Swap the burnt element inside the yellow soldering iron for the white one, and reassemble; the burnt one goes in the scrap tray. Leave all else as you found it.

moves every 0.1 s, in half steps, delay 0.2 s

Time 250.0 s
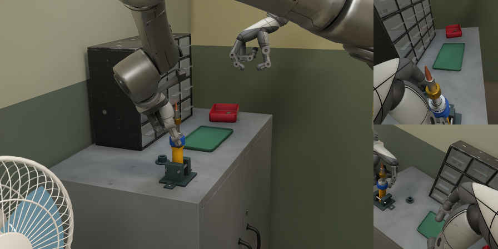C517 R542554554495597477403500523016t516528622i518574624m507547580r489543571e632517621 L491587508539592507518500402021t514476634i516425636m507453580r489457571e489484415

L504498498500504500500t505459484i506537483r500500497
L503500501501518502500t505459483i505539482m500500497r500500497
L501504502501534502500t505459483m500500497r500500497
L501506502500558500500t505459483m500500497r500500497e476584510
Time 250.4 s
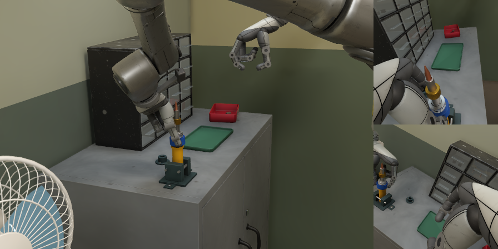C517 R543554554495597477403500523016t516528622i518574624m507547580r489543571e632517621 L492587508539592505512500401017t515473634i516427635m507453576r489457567e488487414

L503506505500580500500t504460484m500500497r500499497
L505508506501600497500t505460484m500500497r500499497e476582583
L508510507501612497500t505460484m500500497e482572618
L510510506499618498500t505461484m500500497r500499498e494558634
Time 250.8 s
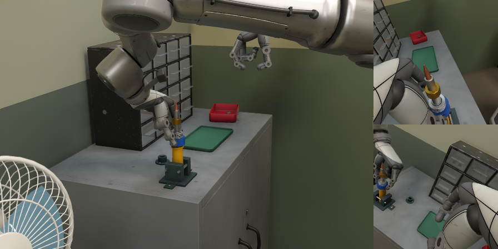C517 R542554554494597477403500523016t516528622i518574624m507547580r489543571e632517621 L491587508536592487467500406017t515473634i517426635m507453572r489456563e484499416

L511510504500618500500t505460484m500499498e504544640
L512510501500618500500t505460484m500499498r500499499e514532633
L511508499500620500500t505460484m500498499r500498499e522520618
L512508497498620501500t505460484e524516600
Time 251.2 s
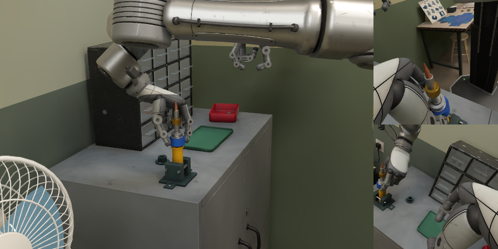C517 R543554554495597477403500523016t516528622i518574624m507547580r489543571e632517621 L492587509510592463403500474017t515473634i517427635m507452568r489455561e484511447

L512508497498620501500t505460484e525502583
L511508495498620501500t505460484e531460578
L509508491498620501500t505460484e534432566
L506508490500618500500t505460484e527438542
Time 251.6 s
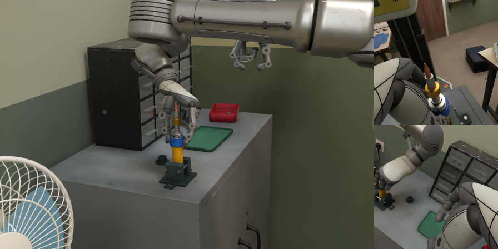C517 R543554554495597477403500523016t516528622i518574624m507547580r489543571e632517621 L492587509477592469419500559018t515473634i517426635m507451568r489453560e489507464

L504508489500618500500t505460484e513460514
L501508488500620500500t505461484e501472488
L498508487500618500500t504461484
L499508489500608500500t504461484
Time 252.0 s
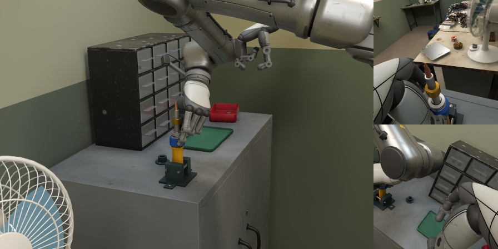C517 R543554554494597476403500523016t516528622i518574624m507547580r489543571e632517621 L492587508462592494482499598018t515472634i517426635m507451568r489453560e492497468

L497508490500594500500t504461484
L498506492500572500500t504461484
L499504494500552500500t504461484
L500504496499530498500t504461484
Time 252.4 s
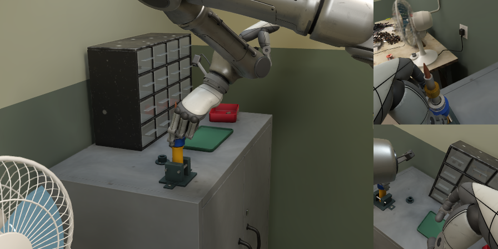C517 R543554554494597476403500523016t516528622i518574624m507547580r489543571e632517621 L492587508468592523558500581018t515472634i517426635m507451568r489453560e489493457

Lt504461484
Lt504461484
Lt504461484
L501498497t504461484
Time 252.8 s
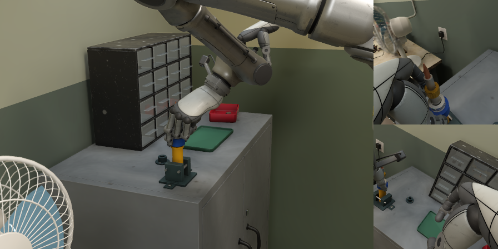C517 R543554554495597476403500523016t516528622i518574624m507547580r489543571e632517621 L492587508472592527568500573018t515472634i517426635m507451568r489453560e488492453

Lt504461484
Lt504461484
Lt504461484
Lt503466488i505535486
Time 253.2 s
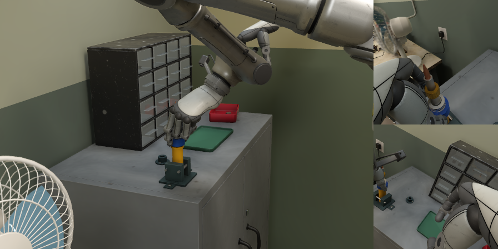C517 R542554554495597476403500523016t516528622i518574624m507547580r489543571e632517621 L492587508472592527568500573018t515473634i517426635m507451568r489453560e488492453

L502502499t501485496i502516496
L502506499t500501500i501500500
Li501500500
Lt500501500i500500499
Li499500500
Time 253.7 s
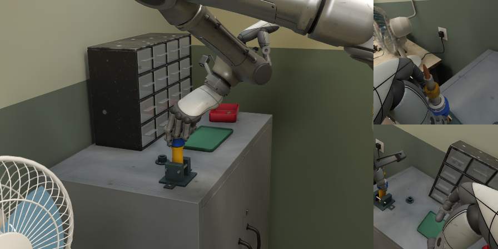C517 R543554554494597477403500523016t516528622i518574624m507547580r489543571e632517621 L492587508472592527568500573020t515474634i517424636m507451568r489453560e488492454

Lt500502500i500499500
Lt499507500i500495500m500501502r500501502
L503500496t498510500i500490500m500502507r500502506
Lt498510500i499488500m500502508r500503507
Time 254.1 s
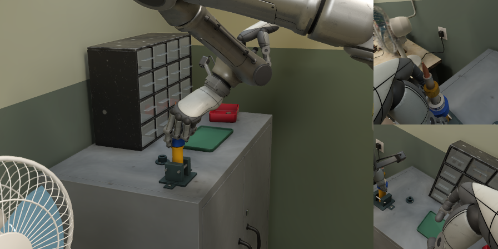C517 R542554554495597476403500523016t516528622i518574624m507547580r489543571e632517621 L492588508472592526568500573023t514476634i517423635m507451568r489453560e488492454

Lt499507500m500501508r500502507
Li499497500m500500505r500501505
Lt500501500m500500503
Li500501500m500500502r500500502
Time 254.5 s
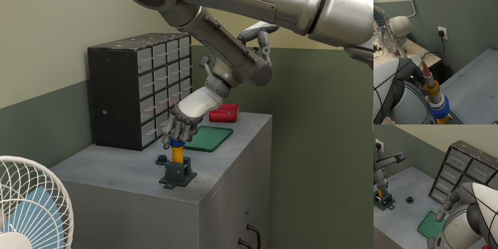C517 R543554554495597476403500523016t516528622i518574624m507547580r489543571e632517621 L493588508472592527568500573039t513487634i516410635m507453577r489456568e488492454

hold
L501494497501488502500
L504490498501474502500
L508482498500460500500
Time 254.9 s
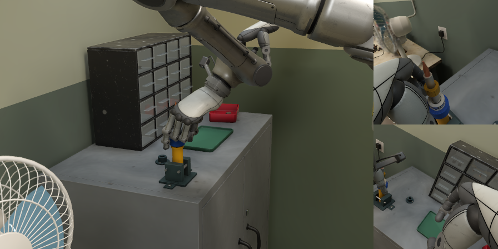C517 R542554554495597477403500523016t516528622i518574624m507547580r489543571e632517621 L492588508471592526566500575039t512487634i516411635m507453580r489456571e488492454

L511476499500444500500
L515466504498428501500
L521456507497416499500e527476551
L524450513499410498500e538456555
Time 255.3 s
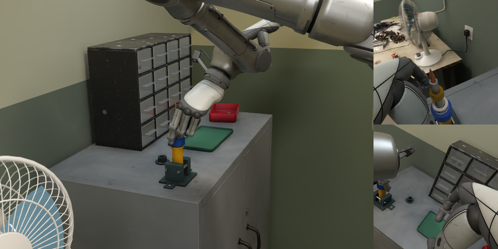C517 R542554554495597477403500523016t516528622i518574624m507547580r489543571e632517621 L494583507463592513531500595039t512487634i516411635m507453580r489456571e491490462

L523444520500408500500e533464546
L518440529500408500500e524482535
L512440534499408498500e517494530
L502438537499408498500e514496524
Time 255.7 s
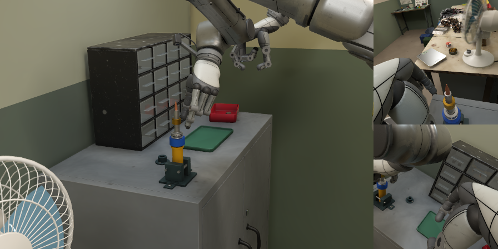C517 R543554555494597477403500523016t516528622i518574624m507547580r489543571e632517621 L499571511463592487465499594039t512487634i516411635m507453580r489456571e498483470

L494436543499408498500e511500519
L486438540500416500500e507504514
L481446534500428500500e498512505
L482458522500446500500
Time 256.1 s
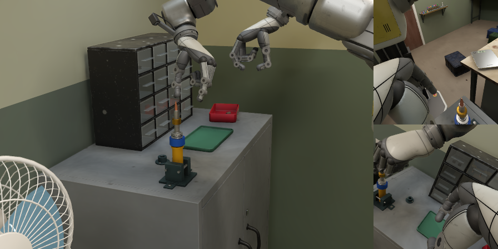C517 R542554554495597477403500523016t516528622i518574624m507547580r489543571e632517621 L498558519480592466414500552039t512487634i516411635m507453580r489456571e500481474

L485468514500462500500
L490482507500478500500
hold
hold
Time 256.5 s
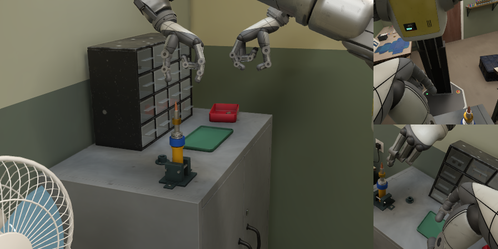C517 R542554554495597477403500523016t516528622i518574624m507547580r489543571e632517621 L496552523491592462403501524039t512487634i516411635m507453580r489456571e499482474

hold
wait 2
L499500494
hold
hold
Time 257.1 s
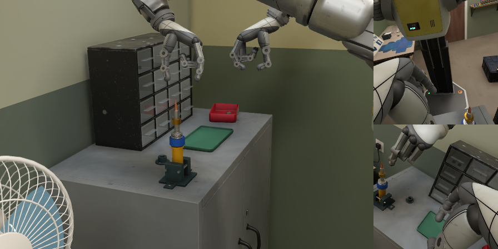C517 R543554554495597476403500523016t516528622i518574624m507547580r489543571e632517621 L496551524492592462403501523039t512487634i516411635m507453580r489456571e499482474

L500498496
hold
hold
hold
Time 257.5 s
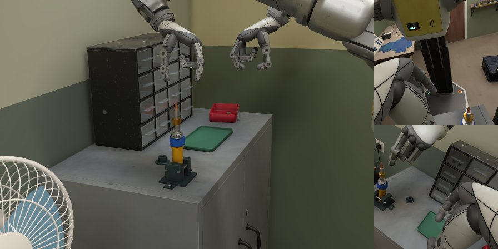C517 R543554554495597476403500523016t516528622i518574624m507547580r489543571e632517621 L495552523492592462403501523039t512487634i516411635m507453580r489456571e499483473

hold
hold
hold
hold
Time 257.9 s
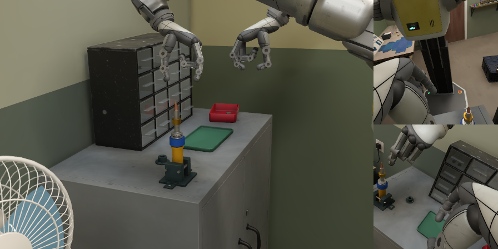C517 R543554554495597476403500523016t516528622i518574624m507547580r489543571e632517621 L495552523492592462403501523039t512487634i516411635m507453580r489456571e499483473

done
